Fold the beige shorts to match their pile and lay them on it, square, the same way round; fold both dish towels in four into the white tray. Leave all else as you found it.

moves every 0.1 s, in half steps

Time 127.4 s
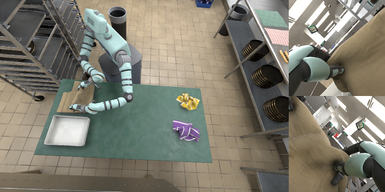C563 R375757392446582480423442472000t514554599i519564605m504528599e370743465 L372755346443582505582557493000t520449601i516435605m503441604e480743371

R492504504498500506500 L493504503
R487508505 L487508505500500503500
R482512504 L481512506
R479514505 L478514504
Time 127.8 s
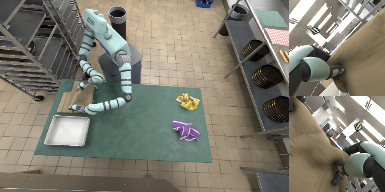C563 R372760392444581480424441472000t514554599i519564605m504528599e367742465 L368758346441581505580559493000t520449601i516435605m503441604e478746372

R477516505 L476516503
R477518505 L475516504
R477518505e477482501 L477518505
R477518505 L477518505
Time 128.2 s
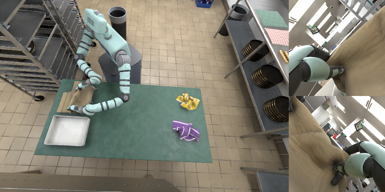C563 R367764393444581480424441472000t514554599i519564605m504528599e362740466 L363763347441581505580559493000t520449601i516435605m503441604e472749373

R478516507 L478514504
R479512505 L480512503
R489506505 L489506505
R497500505
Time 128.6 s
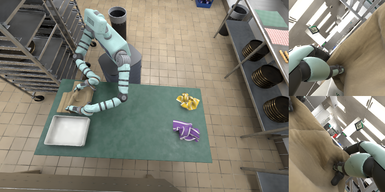C563 R363767393444581480424441472000t514554599i519564605m504528599e359739467 L359766347441581505580559493000t520449601i516435605m503441604e468751374

L500496503
hold
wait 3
L499496502
hold
